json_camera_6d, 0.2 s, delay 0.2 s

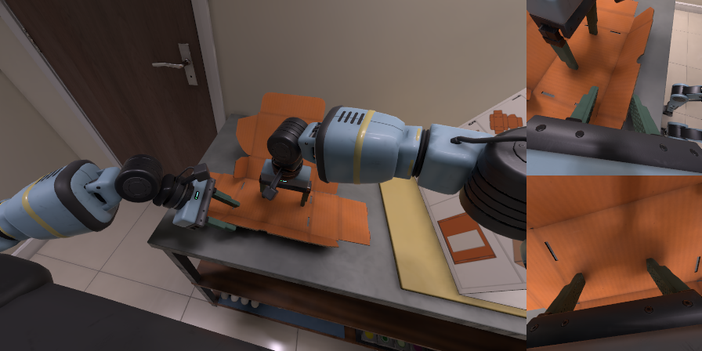R 56 61 561, 2 62 78, -97 -19 18, 99. L -75 96 483, 72 44 54, -9 83 -55, 51. Base. Head 13 47. Camera 1287, 0 -68 -73
{"right": {"position": [0.056, 0.061, 0.561], "rotation": [-0.260, 0.757, -0.600, -0.965, -0.191, 0.178], "gripper": 0.099}, "left": {"position": [-0.075, 0.096, 0.483], "rotation": [0.688, -0.347, -0.637, -0.094, 0.828, -0.553], "gripper": 0.051}, "base": [0.000, 0.000, 0.000], "head": [0.232, 0.821]}

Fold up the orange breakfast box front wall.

{"right": {"position": [0.057, 0.070, 0.568], "rotation": [-0.255, 0.755, -0.605, -0.967, -0.185, 0.177], "gripper": 0.099}, "left": {"position": [-0.071, 0.078, 0.485], "rotation": [0.689, -0.346, -0.637, -0.120, 0.812, -0.572], "gripper": 0.043}, "base": [0.000, 0.000, 0.000], "head": [0.232, 0.820]}
